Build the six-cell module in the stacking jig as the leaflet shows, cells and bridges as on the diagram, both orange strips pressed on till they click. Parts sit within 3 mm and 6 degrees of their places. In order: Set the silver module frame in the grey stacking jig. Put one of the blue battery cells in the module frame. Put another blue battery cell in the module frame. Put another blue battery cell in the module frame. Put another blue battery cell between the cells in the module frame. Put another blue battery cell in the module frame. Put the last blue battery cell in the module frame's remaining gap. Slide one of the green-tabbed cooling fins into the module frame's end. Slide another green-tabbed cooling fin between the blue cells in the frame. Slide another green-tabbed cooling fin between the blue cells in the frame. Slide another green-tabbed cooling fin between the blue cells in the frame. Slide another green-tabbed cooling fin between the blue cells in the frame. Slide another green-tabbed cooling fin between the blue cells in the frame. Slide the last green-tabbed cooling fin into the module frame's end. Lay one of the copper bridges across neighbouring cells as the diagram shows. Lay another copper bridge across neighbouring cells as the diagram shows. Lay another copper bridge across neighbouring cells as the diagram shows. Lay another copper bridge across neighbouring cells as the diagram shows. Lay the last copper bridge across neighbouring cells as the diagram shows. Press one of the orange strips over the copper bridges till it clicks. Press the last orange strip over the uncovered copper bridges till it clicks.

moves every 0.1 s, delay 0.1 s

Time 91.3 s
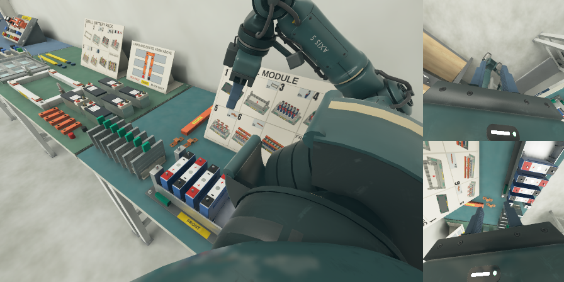C542 R517560358479596520474514404045e587551329 L391582214500600502509498600033e402529139 E445542

R544500529503507500500e522491470
R547496523501507498500e519485473
R550493518499507496500e516480476
R551491514497507495500e515475476
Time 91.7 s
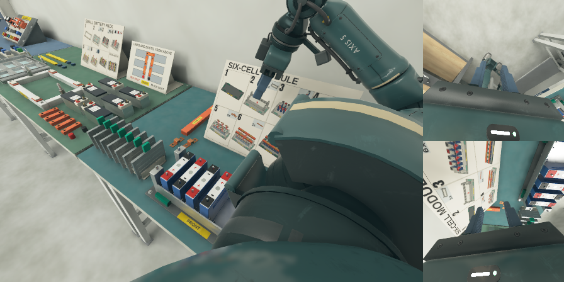C542 R537559369483596524464516408045e596546316 L391582214499600502509498600033e402529139 E445542

R551490512496506495500e512470477 Le500499500
R552490512497506494500e509467478
R552491512497507494500e506462478
R552491512496507495500e502463482
